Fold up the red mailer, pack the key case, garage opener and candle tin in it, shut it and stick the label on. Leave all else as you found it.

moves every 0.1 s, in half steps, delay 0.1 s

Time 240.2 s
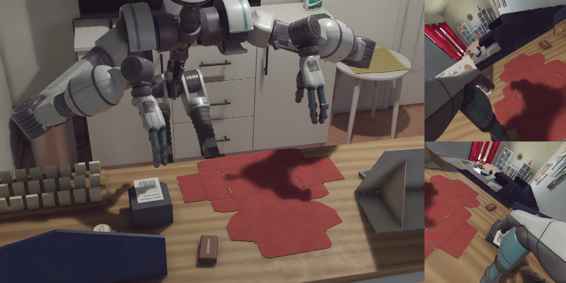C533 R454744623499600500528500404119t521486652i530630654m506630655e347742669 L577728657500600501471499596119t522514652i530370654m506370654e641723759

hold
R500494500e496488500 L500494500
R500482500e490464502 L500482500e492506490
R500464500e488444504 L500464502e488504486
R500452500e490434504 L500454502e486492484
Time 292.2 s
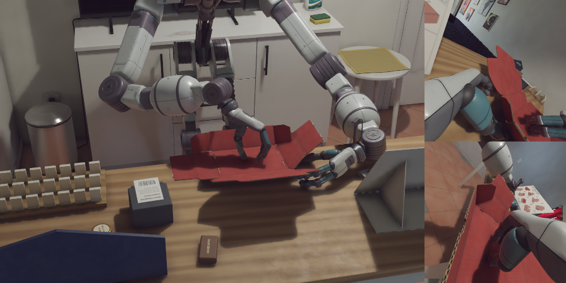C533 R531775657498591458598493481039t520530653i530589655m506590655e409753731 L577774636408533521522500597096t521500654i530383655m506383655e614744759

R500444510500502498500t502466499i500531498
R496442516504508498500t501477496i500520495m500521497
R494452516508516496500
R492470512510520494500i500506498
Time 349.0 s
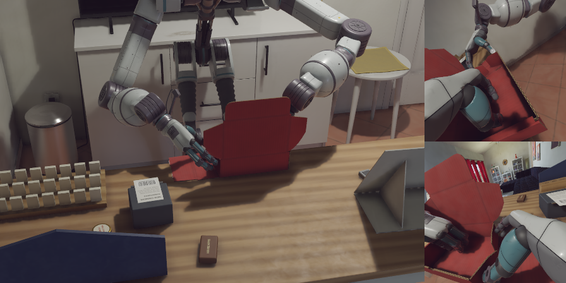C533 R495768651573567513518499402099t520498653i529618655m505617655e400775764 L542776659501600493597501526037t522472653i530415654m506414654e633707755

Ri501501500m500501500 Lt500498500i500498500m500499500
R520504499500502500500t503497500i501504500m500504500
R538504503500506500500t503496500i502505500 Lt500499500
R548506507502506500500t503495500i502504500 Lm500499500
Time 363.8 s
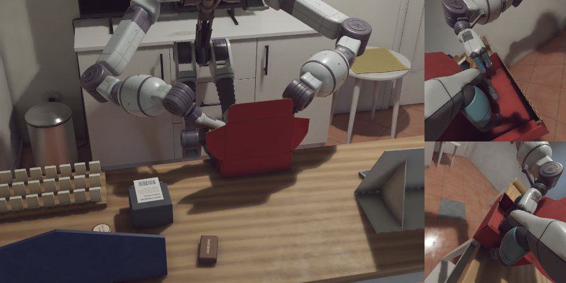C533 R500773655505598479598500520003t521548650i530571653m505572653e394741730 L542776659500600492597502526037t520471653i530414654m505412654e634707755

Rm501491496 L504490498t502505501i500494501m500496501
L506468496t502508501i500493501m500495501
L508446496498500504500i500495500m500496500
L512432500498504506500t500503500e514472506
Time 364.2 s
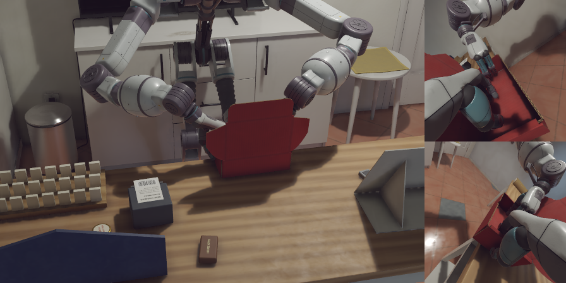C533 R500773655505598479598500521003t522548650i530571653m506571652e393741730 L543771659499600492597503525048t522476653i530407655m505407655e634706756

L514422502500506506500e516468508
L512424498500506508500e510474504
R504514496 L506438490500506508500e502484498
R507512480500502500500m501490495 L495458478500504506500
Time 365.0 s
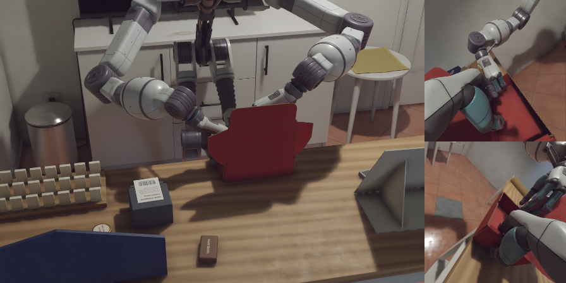C533 R503773644504598479599500517003t522548650i530571653m507572652e401740725 L540750650490599492598511518051t521478653i530406655m505406654e630700750

R510514442500508500500 L470494449500504502500
R505514464 L470496449500502504500e453496461
R502514484 L468498447498502504500
Rt505524490m500489494 L471498451498502502500
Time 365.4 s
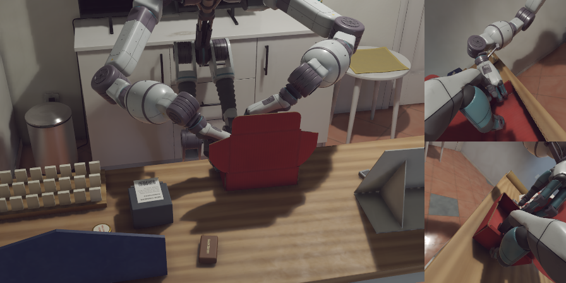C533 R504773637503598479599499513003t522548650i530571653m507572652e406739722 L534748639487599493598514516051t521478653i530406655m505406654e620700741

L471502455500504500500
L461508459500502502500
L447516464
L441526474498500500500e451506471
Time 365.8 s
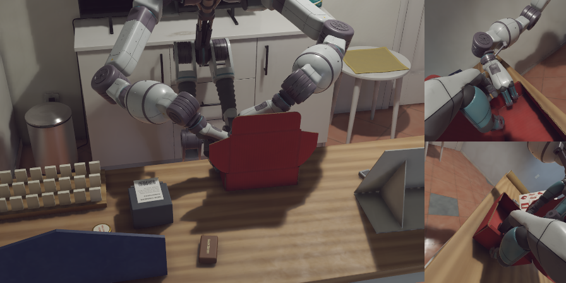C533 R504773637503598479599500513003t522548650i530571653m506572652e406739722 L527748632486599493598515514051t521478653i530406655m505406654e611700736

L445526484e461504479
L466520491e480504491
hold
L500504498
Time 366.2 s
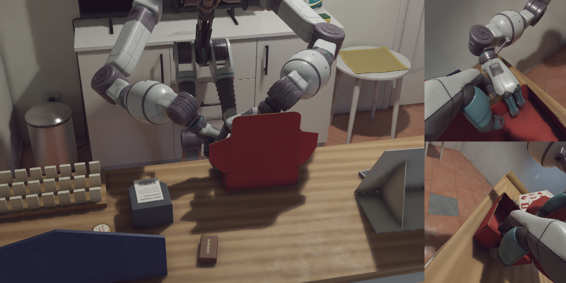C533 R504773637503598479599500513003t522548650i530571653m506572652e406739722 L518752629486599492598515514051t522478653i530406655m505406654e603701731

Rt504524491i499483493m500488494
hold
hold
L500504496
L502506494
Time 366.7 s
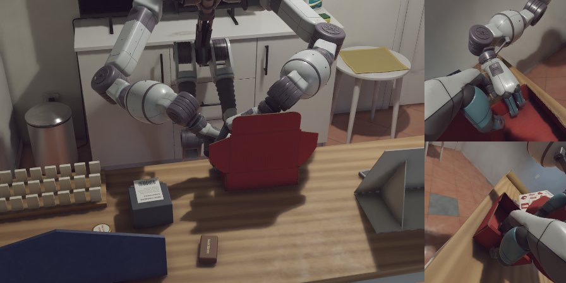C533 R504773637503598479599500513003t522548651i530571653m506572652e406739722 L518752629486599492598515514051t522478653i530406655m505406654e603701731

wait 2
Rm501487493
hold
L500510498502502500500
L502524498502506502500
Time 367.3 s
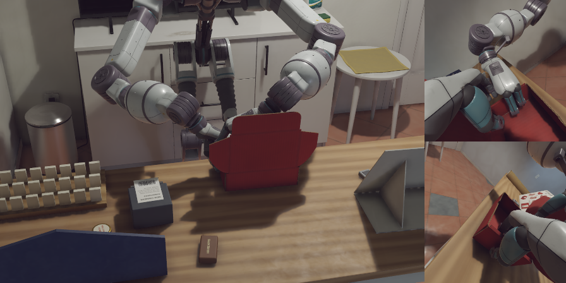C533 R504773637503598479599500514003t522548651i530571653m506572652e406739722 L518753629486599492598515514051t521478653i530406655m505406654e603702731

L502532498502508502500
L504532498500506500500
L502528498500504500500
L502528498
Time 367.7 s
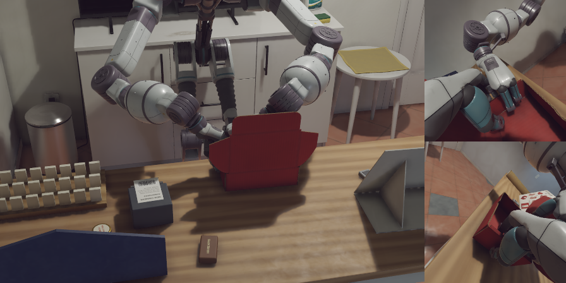C533 R504773637503598479599500514003t522548651i530571653m506572652e406739722 L518758629485599493598516509051t522478653i530406655m505406654e600705731

L502524498
L502524498
Rt505523491m501486492 Lm501500501
hold
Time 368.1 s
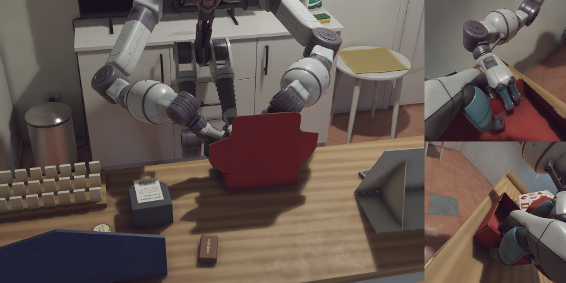C533 R504773637503598479599500513003t522548651i530571653m506572652e406739722 L518759629483598493598518509052t521478653i530405654m506406654e600707731

Li500501501
hold
L500526498i499502500
L502532498
L502538498
L504544498
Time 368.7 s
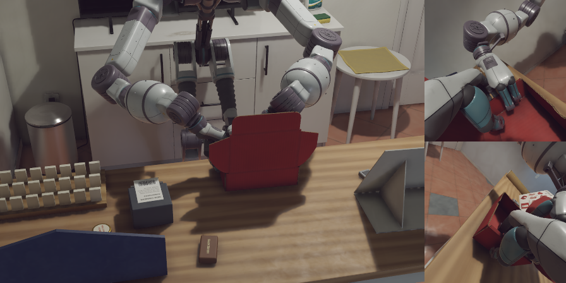C533 R504773637503598479599500513003t522548651i530571653m507572652e406739722 L518759629482598493598519509052t521478653i530405655m506406654e600707731

L504548498
L502550498
L502548498i500503501
Li500504501
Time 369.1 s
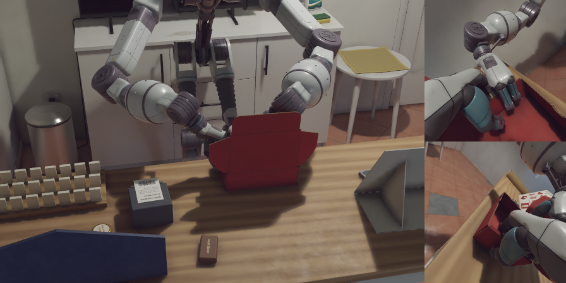C533 R504773637503598478599500513003t522548651i530571653m507572652e406739722 L518759629480598492597521509053t521478653i530404654m506405654e600709732

Rm500485491
Rt505519494i499486495m500486492 Li500505500m501502501
Rt504513496i499490497m501489494
Rt503509498i499494498m501493496 Li500506500m501503501
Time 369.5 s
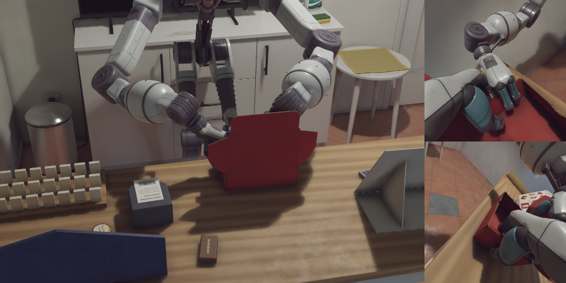C533 R504773637503598479599500513003t522547651i530571653m505571652e406739722 L518759629479598493597521509054t521478653i530404655m506404654e600709732

Rt503506499i500496499m501495498
Rt502505499i500498500m500496499
Rt502504499i500499500m500497499 Li500506500
Rt501503499m500498499
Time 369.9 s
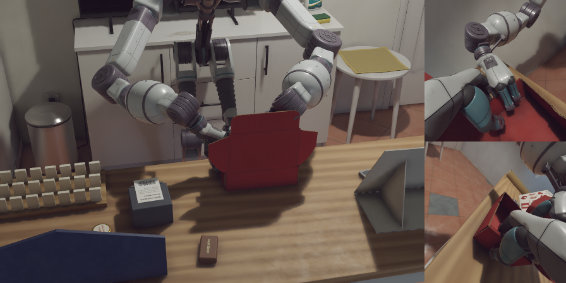C533 R505773637503598479599500513005t522546652i529571653m506572652e406739722 L518759629479598493597521509053t521478653i530405655m506405655e600709732

Ri500499499 Lm501502501
Rt501504499i500498499m500496499 Li500506500
Li500507500
Ri500498500m500497499
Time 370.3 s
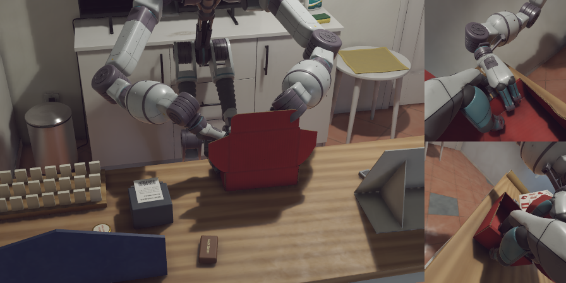C533 R505774637503598479599500513006t522546652i529572653m506572653e406739722 L518759629479598493597521509052t521478653i530405655m506406655e600709732

Rt500502500i500499500m500498500 L502548498m501502500
Rt500501500i500500499m500500499 L502550498
Rt500499500i500501500m500501500 L502552498m500501500
Ri500501500 L504554498
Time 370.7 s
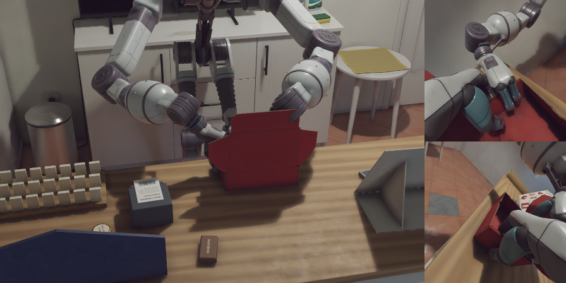C533 R505774637503598478599500513007t522545652i529572653m506572653e406739722 L518759629479598493597521509052t521478653i530405655m506406655e600709732

Rt500499500i500501500m500501500 L504556498
R500504492t500498500i500501500m500501500 L504558498
R502502492t500495500i500505500m500505500 Li500507500
R502500494t500491501i500508501m500509501
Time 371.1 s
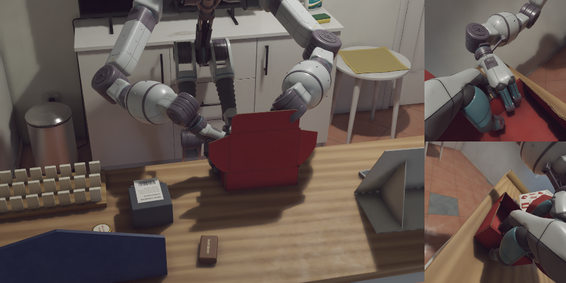C533 R504774637503598479599500513011t522543652i529575653m506575653e406739722 L518759629478597493597522509052t521478653i529405654m506406655e600709732

R502502494t500492501
R502502492t500494501m500504501 Lm500500499
R502502492
Rt500498500i500501500
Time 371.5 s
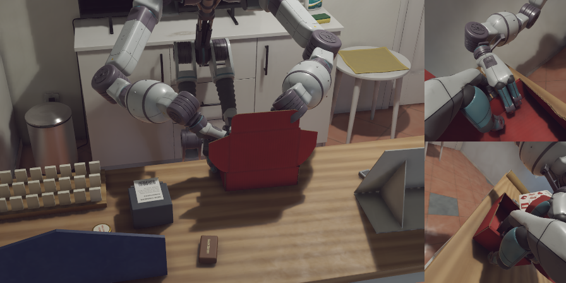C533 R505773637503598478599500513027t522535653i529582654m506583654e406739722 L518759629478597493597522509052t521478653i529405654m506406655e600709732

Li501509501
Lm500499501
hold
hold
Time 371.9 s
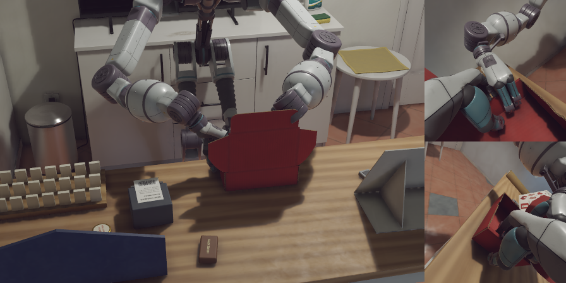C533 R505772637503598478599500513029t522533653i530583654m506583654e406739722 L519760629478597493597522509053t521478653i529403655m506406654e600709732

Li501514499
R500508492 Li502517498
R500510492 Li502522498
Li501525497
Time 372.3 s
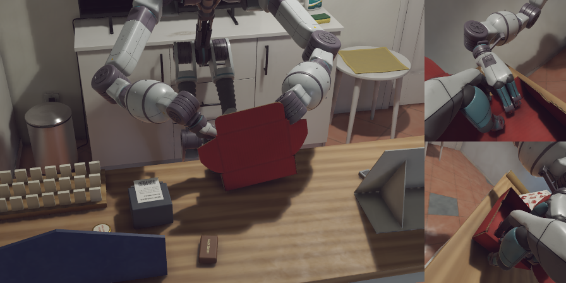C533 R504773637503598479599500513029t522533653i530583654m506583654e406739722 L518760629478597493597523509057t521478653i530395656m506405655e600710732

Li501527497
Li501528496
Li501529496
R502506494 Li501528496
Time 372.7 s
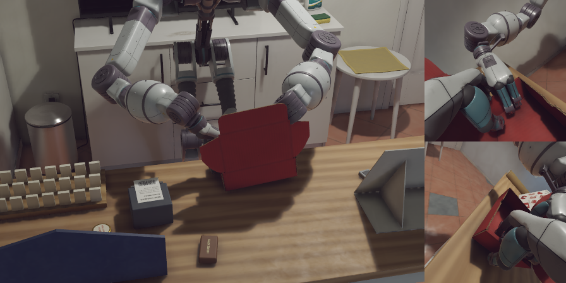C533 R505773637503598479599500513029t522533653i530583654m506583654e406739722 L518760629478597493597523509054t521478653i530402654m506405655e600710732

Li500522496
L504550500m500499500e496490494
L506542500i500519497
L508534498
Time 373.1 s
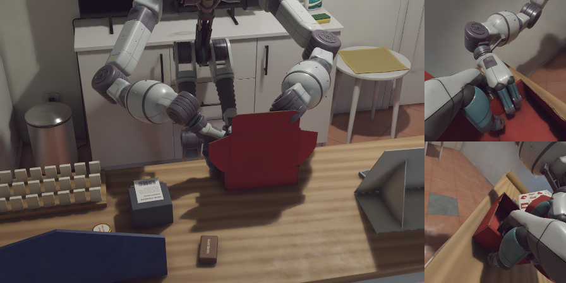C533 R504773637503598479599500513029t522533653i530583654m506583654e406739722 L517759629478597493597522509050t521478653i530409653m506406655e600709732

L508526498i500516499
L508518500i500515499
L506510500i500514498
L506496500i500511498
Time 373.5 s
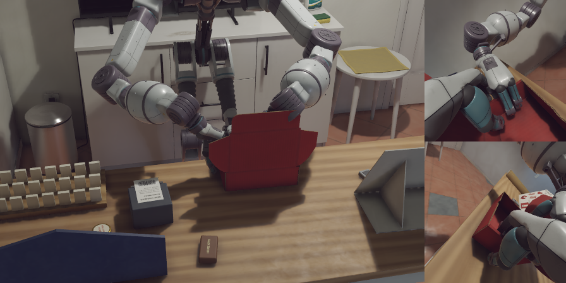C533 R505773636503598479599500513029t522533653i530583654m506583654e406739722 L517759629481598494598519509048t521478653i530412654m506406655e600707731

L502472498i500491501
L500468498i499486502
L498480500i499486502
Li500492501
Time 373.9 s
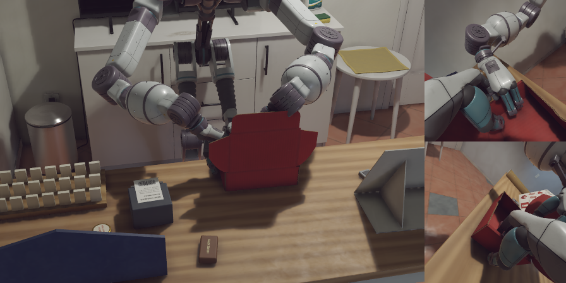C533 R505773636503598479599500513029t522533653i530583654m506583654e406739722 L518755629485599494598516509049t521478653i530412654m506405655e600704731

hold
hold
hold
L500500502
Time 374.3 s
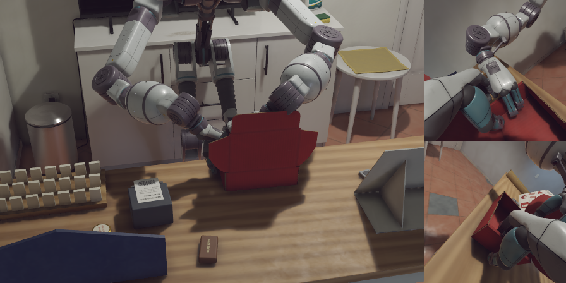C533 R505774636503598479599500513029t522533653i530583654m506583654e406739722 L518755629485599494598516509052t521478653i530406655m506405655e600704731

L500500504
hold
hold
Rt500499500i500501500m500501500 L518494503m500501500
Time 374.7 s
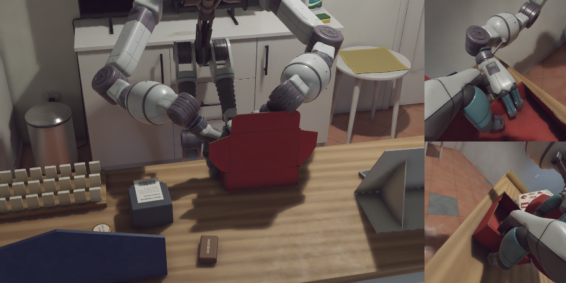C533 R505773636503598479599500513029t522533653i530583654m506583654e406739722 L518754629485599494598516509052t521478653i530406655m506405655e601704731

Rt500496500i500504500m500504500 L542484509t500503500i500496500m500497500e532486513
L572470516500498500500t500507500i500493500m500494500e555480524
R502496502 L591464523502496500500t500510500i500490500m500490500e569480536
R500480502 L605466533502488502500t500509500i500492500m500492500e590488553
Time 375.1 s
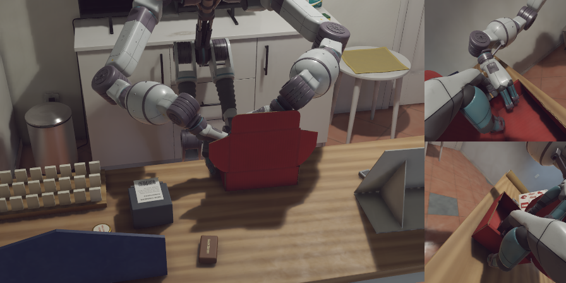C533 R505773636503598479599500513037t521530653i530586654m506587654e406738722 L532749632485599493598515510064t521484653i530399655m506399655e611700736

R500456502 L609472543504478502500t500505500e602492569
R500428502 L612476551504470504500e608492583
R498412506502502500500 L610480555504466504500e605488589
R486412508512508494500 L612484553504468502500e593488587
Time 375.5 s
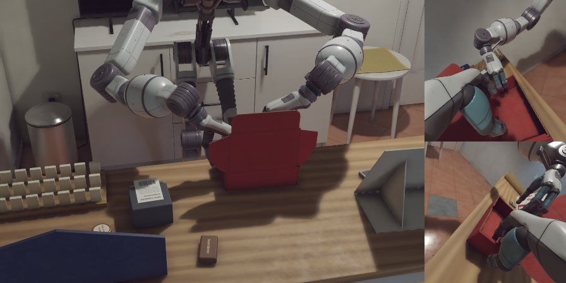C533 R505762636503598479599500513037t521529653i530587654m506587654e405735720 L552744641485599493595517527074t521489653i530395655m506395655e628699748

R468426511524514487500 L613486547504474502500e578488584
R446442506530520485500 L615492535504480502500e562490574
R426454502530524487500 L617496527504488500500e548490561
R410470495520522495500 L617500521504494498500e535492549
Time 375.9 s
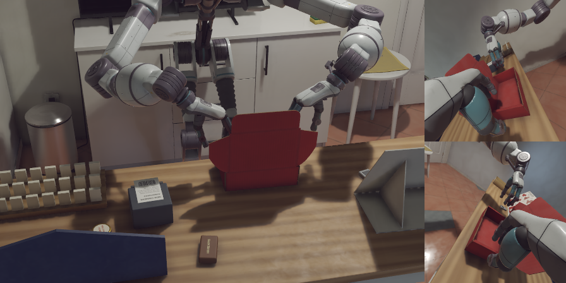C533 R495746639511599496599489498037t521529653i530587654m506587654e398730720 L579741651485599492588517545074t521489653i530395655m506395655e648696769

R402484487508516504500 L613502517504498496500e525496537
R412490485502510506500 L592500511e515496522
R432496488502508506500 L568502508e510496516
R464498493 L538504503
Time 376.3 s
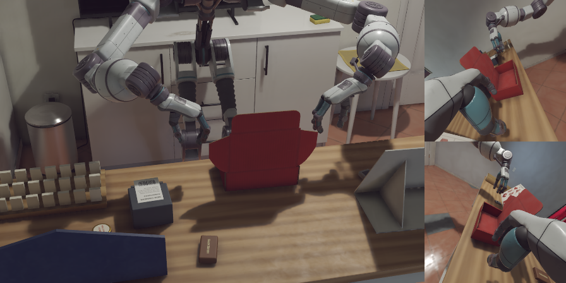C533 R476743636508600499599492488037t521529653i530587654m506587654e389727724 L599741654487599493588515546074t521489653i530395655m506395655e652695775

R488500496 L512504502502500498500
R500500498500500502500
hold
hold
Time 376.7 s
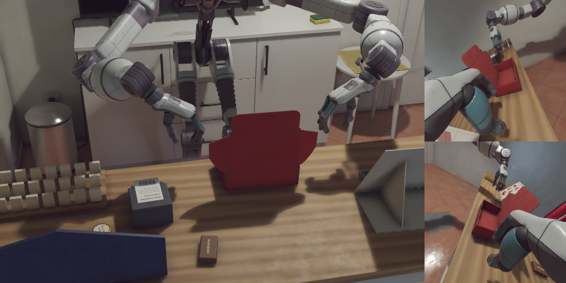C533 R475743636507600499599493487037t521529653i530587654m506587654e388726724 L601742654487599494588514546074t521489653i530395655m506395655e652695775

hold
R500500502
R500496504
R500494506
hold
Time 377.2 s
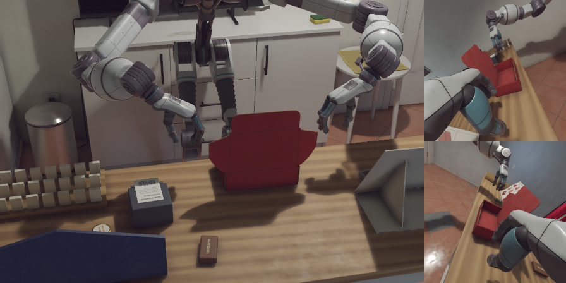C533 R475742637507600499599493487037t521529653i530587654m506587654e388726724 L601742654488599494588514546074t521489653i530395655m506395655e652694775

hold
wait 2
R500500502
R500500504 L500500504 B502500500
R498500506 L500500508 B503499500
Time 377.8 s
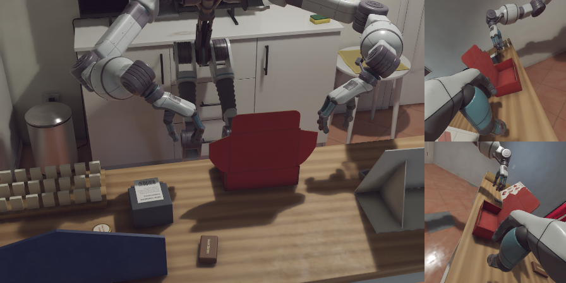C533 R475742637507600499599493487037t521529653i530587654m506587654e388726724 L601742654488599494588514546074t521489653i530395655m506395655e652694775

R498502508 L500500508 B505499500
R498502510 L498502510 B506499500
R500500512 L498500512 B507499500
R500500516 L500502516500500500500 B507499500
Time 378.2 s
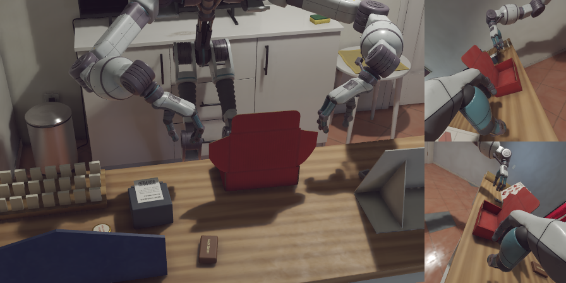C533 R475742637507600499599493487037t521529653i530587654m506587654e386727723 L601742654488599494588514546074t521489653i530395655m506395655e654695775

R499500518e484498510 L501500518 B508499500
R499500520 L501500520 B510499500
R499500520 L501500520 B511499500
R499504522 L499502522 B512498500
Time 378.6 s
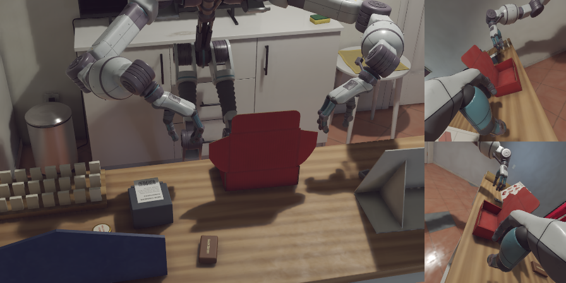C533 R475742637507600499599493487037t521529653i530587654m506587654e384726722 L601741655488599494588514546074t521489653i530395655m506395655e655694775

R499502524 L501502524 B512498500
R499500528 L499498528 B513498500
R499498530 L499498530 B514498500
R499498530 L499500530 B515498500
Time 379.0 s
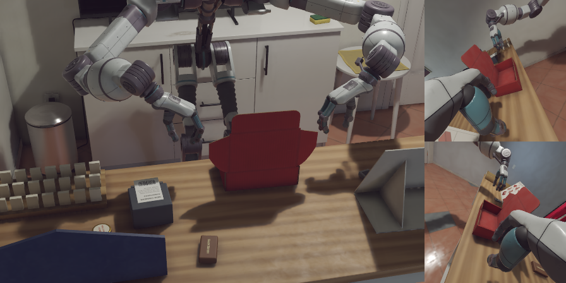C533 R475742637507600499599493487037t521529653i530587654m506587654e381727719 L601742654488599494588514546074t521489653i530395655m506395655e658694775

R499500528 L499502528 B515498500
R497502530 L499502530e513492528 B516498500
R497500532 L497500534e513492528 B517498500
R499500534 L499498534e513492530 B517498500
